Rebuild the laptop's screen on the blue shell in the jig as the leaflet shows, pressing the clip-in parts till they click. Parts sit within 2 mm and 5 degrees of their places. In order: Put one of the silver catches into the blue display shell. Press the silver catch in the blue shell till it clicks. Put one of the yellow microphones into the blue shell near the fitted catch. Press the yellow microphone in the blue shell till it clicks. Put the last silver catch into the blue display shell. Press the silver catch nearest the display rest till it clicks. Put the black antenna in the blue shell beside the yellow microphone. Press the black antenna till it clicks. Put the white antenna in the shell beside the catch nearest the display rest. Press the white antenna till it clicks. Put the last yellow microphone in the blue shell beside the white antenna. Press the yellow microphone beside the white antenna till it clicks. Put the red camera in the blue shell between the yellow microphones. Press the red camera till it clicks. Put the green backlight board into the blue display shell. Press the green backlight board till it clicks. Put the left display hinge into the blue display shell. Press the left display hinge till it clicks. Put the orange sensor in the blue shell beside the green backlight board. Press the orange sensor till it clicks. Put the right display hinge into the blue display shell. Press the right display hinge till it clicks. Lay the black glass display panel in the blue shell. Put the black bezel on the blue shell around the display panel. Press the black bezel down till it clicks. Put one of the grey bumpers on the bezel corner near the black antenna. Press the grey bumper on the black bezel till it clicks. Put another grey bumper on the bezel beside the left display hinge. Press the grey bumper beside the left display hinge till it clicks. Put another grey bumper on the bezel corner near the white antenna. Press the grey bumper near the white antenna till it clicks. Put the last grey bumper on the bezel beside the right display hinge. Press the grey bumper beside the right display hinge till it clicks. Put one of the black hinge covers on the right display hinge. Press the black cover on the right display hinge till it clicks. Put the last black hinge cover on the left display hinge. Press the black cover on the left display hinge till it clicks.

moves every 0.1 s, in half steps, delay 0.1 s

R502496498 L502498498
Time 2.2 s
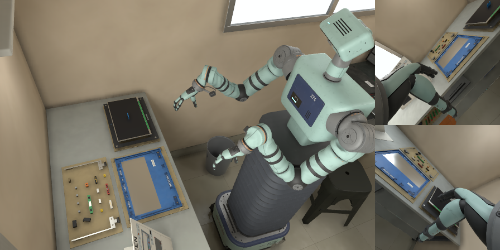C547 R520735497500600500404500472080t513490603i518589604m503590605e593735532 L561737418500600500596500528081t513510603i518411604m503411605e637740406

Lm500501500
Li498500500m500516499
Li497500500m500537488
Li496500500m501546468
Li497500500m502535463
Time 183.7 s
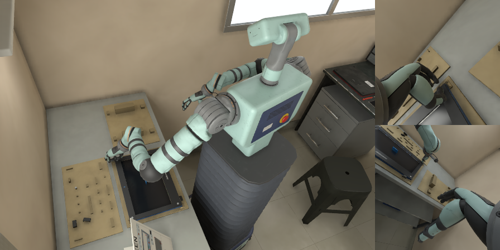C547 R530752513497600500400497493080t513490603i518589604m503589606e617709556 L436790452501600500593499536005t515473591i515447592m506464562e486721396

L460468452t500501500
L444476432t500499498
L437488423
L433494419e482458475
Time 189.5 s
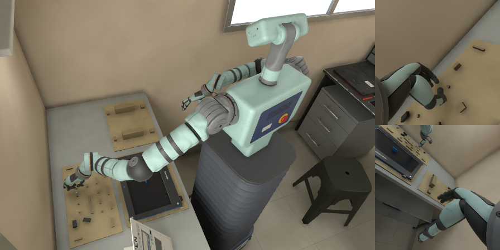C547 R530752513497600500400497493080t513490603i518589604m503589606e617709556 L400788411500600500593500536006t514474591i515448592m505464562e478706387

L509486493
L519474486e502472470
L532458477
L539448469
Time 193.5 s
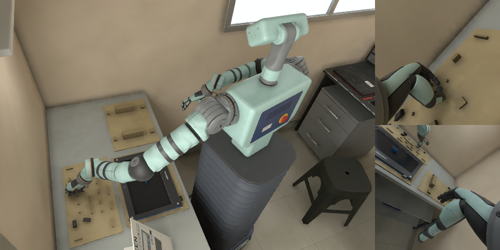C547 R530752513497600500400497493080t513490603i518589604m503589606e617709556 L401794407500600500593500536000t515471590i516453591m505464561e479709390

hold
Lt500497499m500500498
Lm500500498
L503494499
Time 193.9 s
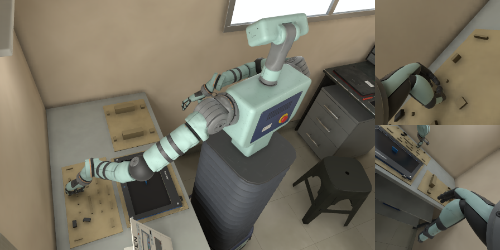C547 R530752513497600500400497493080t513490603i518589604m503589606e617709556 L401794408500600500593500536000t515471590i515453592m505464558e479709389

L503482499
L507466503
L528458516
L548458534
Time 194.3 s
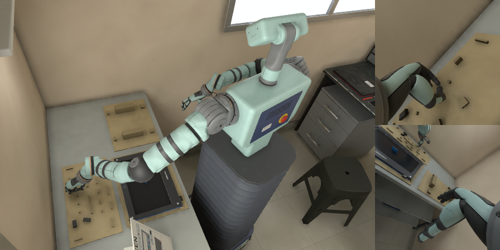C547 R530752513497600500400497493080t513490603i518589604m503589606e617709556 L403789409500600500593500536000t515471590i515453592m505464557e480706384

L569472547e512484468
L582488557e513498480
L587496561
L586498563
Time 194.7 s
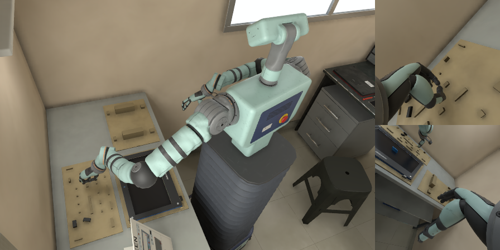C547 R530752513497600500400497493080t513490603i518589604m503589606e617709556 L417785419500600500593500536000t515471590i515453592m505464557e482704380

L586498563
L589498562
L587498561e519534512
L584498562e518538519
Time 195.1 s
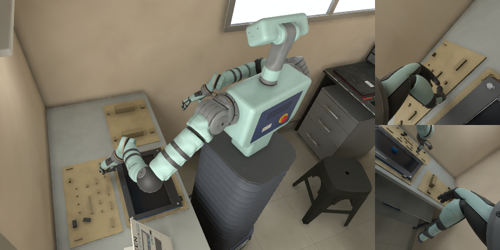C547 R530752513497600500400497493080t513490603i518589604m503589606e617709556 L436785433500600500593500536000t515471590i515453592m505464557e487710379

L584496562e525546524
L587498561e529550528
L587498561e534552532
L585496561e538554538
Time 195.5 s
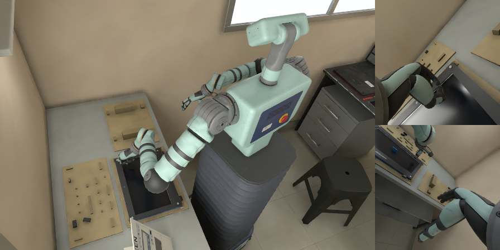C547 R530752513497600500400497493080t513490603i518589604m503589606e617709556 L456785448500600500593500536000t515471590i515453592m505464557e494723386

L587496561e545554543
L587496561e548552549
L585496561e552550551
L580498556e563550551
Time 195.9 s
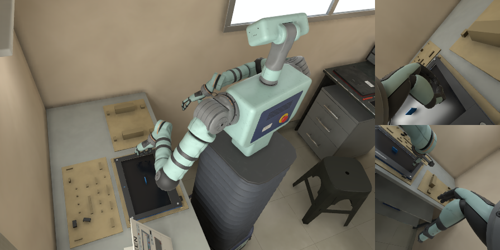C547 R530752513497600500400497493080t513490603i518589604m503589606e617709556 L475785462500600500593500536000t515471590i515453592m505464557e505734396

L568500549e567542546
L555502539e561530540
L535508524e542518525
L518514510e521508511
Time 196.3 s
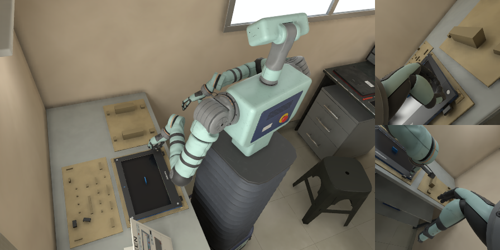C547 R530752513497600500400497493080t513490603i518589604m503589606e617709556 L486786471500600500593500536000t515471590i515453592m505464557e516741404

L506510501e507502503
hold
L501498498
hold
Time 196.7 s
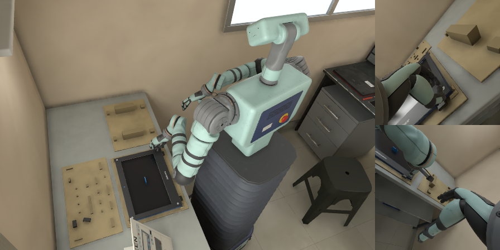C547 R530752513497600500400497493080t513490603i518589604m503589606e617709556 L487788471500600500593500536000t515471590i515453592m505464557e519742406

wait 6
L501498498
hold
hold
L501500498
L499504497
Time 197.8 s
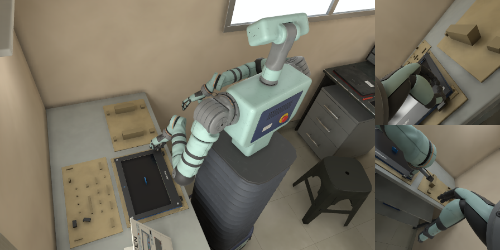C547 R530752513497600500400497493080t513490603i518589604m503589606e617709556 L487788471500600500593500536000t515471590i515453592m505464557e518742405

L499506497
L501506498t500498499i500502499
L501504498t500499500i500501500
Lt500501500i500499500
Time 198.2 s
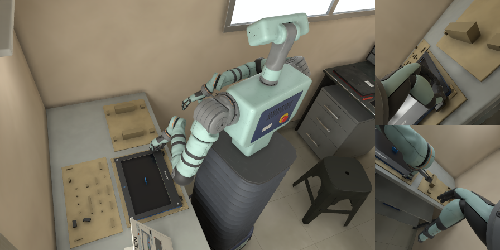C547 R530752513497600500400497493080t513490603i518589604m503589606e617709556 L487790471500600500593500536000t515471591i515453592m505464557e518742405

L503498499t500502500i500498500
Lt500503500i500497500
Lt500504500i499494500m500500502
Lt500502500
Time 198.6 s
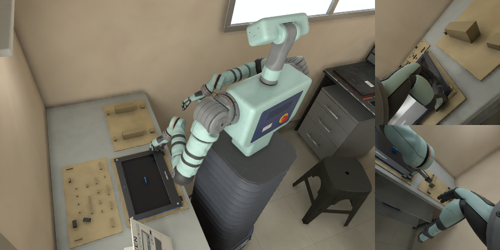C547 R530752513497600500400497493080t513490603i518589604m503589606e617709556 L487791471500600500593500536003t515473591i515451592m505464557e518742405

Lm500500504
Li500499499m500500502
L503488499m500500502
L504480500
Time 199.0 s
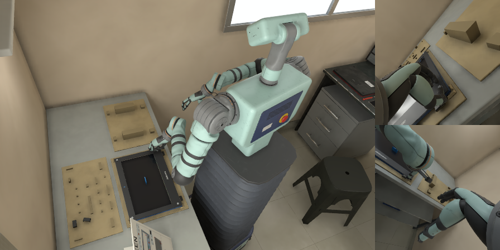C547 R530752513497600500400497493080t513490603i518589604m503589606e617709556 L487790471500600500593500536006t514474591i515447592m505464561e518742405

L517486501
L526496500m500499501
L520506500i500501500
L507510499
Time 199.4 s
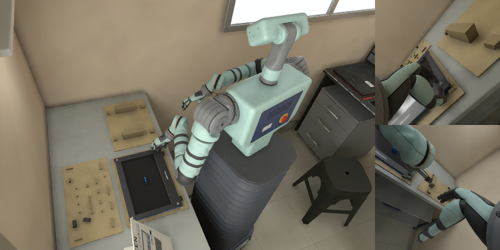C547 R530752513497600500400497493080t513490603i518589604m503589606e617709556 L491789471500600500593500536007t514474591i515447591m505463562e521742405

L502512501
L500510500
L501510498
L503510499
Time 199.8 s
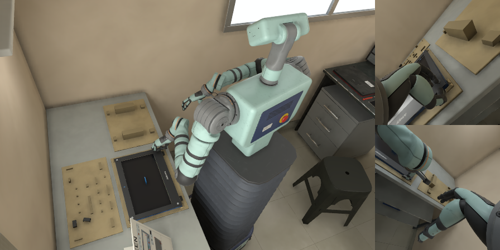C547 R530752513497600500400497493080t513490603i518589604m503589606e617709556 L490791471500600500593500536006t514474591i515449589m505463562e521742406

L503510499i499498503
hold
Li499497504
Li499497505
Li499496505
Li499496506
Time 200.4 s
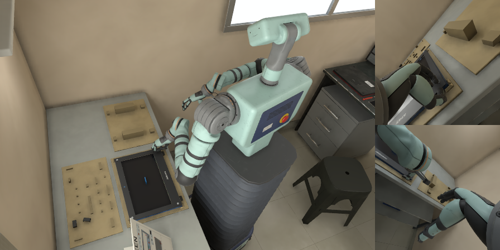C547 R531752513497600500400497493080t513490603i518589604m503589606e617709556 L490791471499600500593501536006t514474591i515449589m505463562e521742406

L503512499
L503518499i498495506e487498499
L503522499
L503526499i498494506
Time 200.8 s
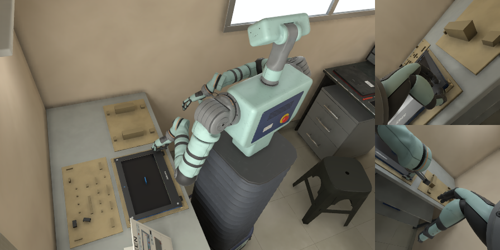C547 R531752513497600500400497493080t513490603i518589604m503589606e617709556 L490791471498600500593502536005t514474591i515449590m505463562e520742406

hold
Li498493507
Li498492508
hold
Li498491509
L503526499
Li497490509
L503528499
hold
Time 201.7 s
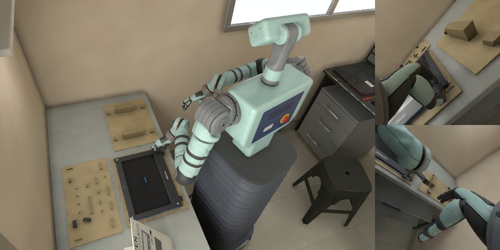C547 R531752512496600500400496493080t513490603i518589604m503589606e617709556 L490791471497600500593502536005t514474591i515449590m505463562e519742406

hold
L503524499
L503518499i497489509
L503514499
L501510498
L501506498
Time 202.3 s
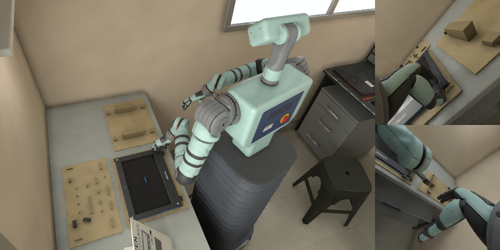C547 R531752513497600500400497493080t513490603i518589604m503589606e617709556 L491791472498600500593502536006t514474591i515448591m505463562e520742406

L502504496
L500500496
L498496495i498491504
L494490489
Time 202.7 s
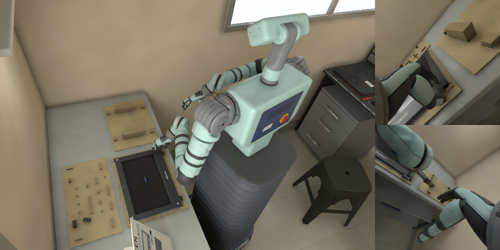C547 R531752513497600500400497493080t513490603i518589604m503589606e617709556 L491790472499600500593500536007t514474591i514446595m505463562e521743406

L488484482i499494501
L488482482i500502498
L493482486i501507495
L497488492t500499500i501507495
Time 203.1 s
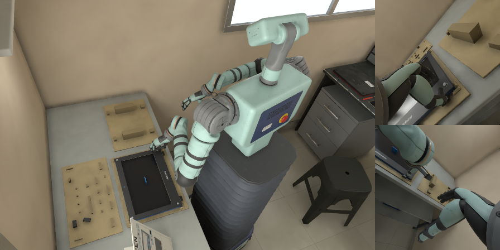C547 R530752513497600500400497493080t513490603i518589604m503589606e617709556 L489787469500600500593500536010t515474591i513440596m505463562e521742403

Li501505497
hold
hold
hold
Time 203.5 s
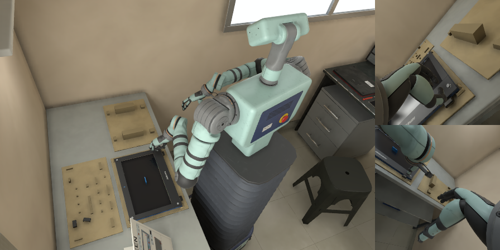C547 R530752513497600500400497493080t513490603i518589604m503589606e617709556 L488786468500600500593500536006t515473591i515447592m505463562e521742402

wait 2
L498506510t500501500i500499500e485498509
L494516519
L496518514
L499514506t500499500i500503500
